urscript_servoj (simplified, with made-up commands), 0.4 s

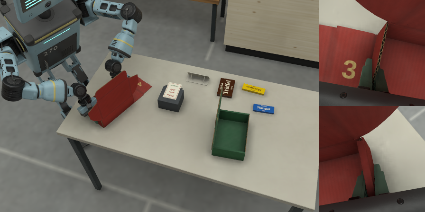R joints 124 23 -121 100 -119 57 88, 570 -100 27, 45 3 -89, 6 -100 0, 11. L joints 127 25 -124 102 -108 57 88, 541 128 17, 31 2 -95, 6 -100 0, 2. Torso joints 402. Base. Camera 1632 -472 1445, -49 37 -78, 68 73 -7
right: servoj([2.1666, 0.4073, -2.1036, 1.7535, -2.0717, 0.9870, 1.5291])
right: rq_move(230)
left: servoj([2.2171, 0.4336, -2.1680, 1.7834, -1.8860, 0.9874, 1.5418])
left: rq_move(249)
set_torso([0.402])
set_base([0.000, 0.000, 0.0000])

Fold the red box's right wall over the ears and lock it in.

right: servoj([2.1698, 0.4090, -2.1034, 1.7608, -2.1096, 0.9989, 1.5578])
right: rq_move(203)
left: servoj([2.2025, 0.4307, -2.1726, 1.7673, -1.8774, 0.9774, 1.5232])
left: rq_move(255)
set_base([0.000, 0.000, -0.0003])
